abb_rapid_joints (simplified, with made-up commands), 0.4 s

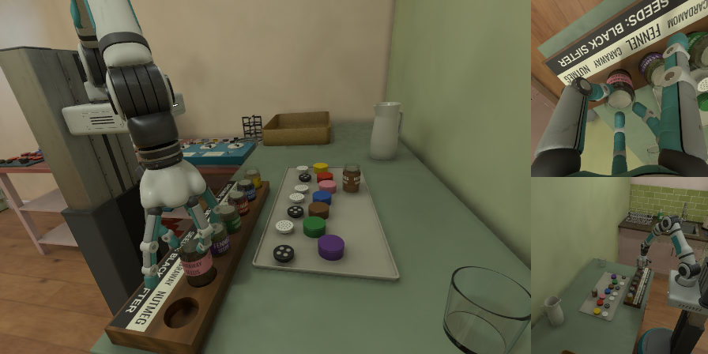R joints 46 41 106 6 31 -58, 430 -370 126, 6 1 -100, 99 11 6, 41, tips 0 -28 146, 98 -32 141, 17 24 146, -16 23 146, -89 -29 145. Torso joints 871. Base. Camera 646 -690 390, -19 90 -40, 98 17 -9
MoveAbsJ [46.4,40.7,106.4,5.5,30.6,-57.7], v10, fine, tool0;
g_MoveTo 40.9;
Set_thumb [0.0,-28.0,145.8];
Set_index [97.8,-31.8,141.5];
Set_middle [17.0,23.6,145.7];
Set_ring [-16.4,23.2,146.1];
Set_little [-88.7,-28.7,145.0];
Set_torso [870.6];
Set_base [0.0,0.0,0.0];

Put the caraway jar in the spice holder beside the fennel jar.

MoveAbsJ [46.4,43.5,105.6,5.8,28.9,-58.1], v60, fine, tool0;
g_MoveTo 26.0;
Set_thumb [0.0,-12.9,138.8];
Set_index [100.0,-32.4,140.4];
Set_middle [8.9,11.8,140.0];
Set_ring [-8.4,12.1,140.1];
Set_little [-89.6,-29.0,145.1];
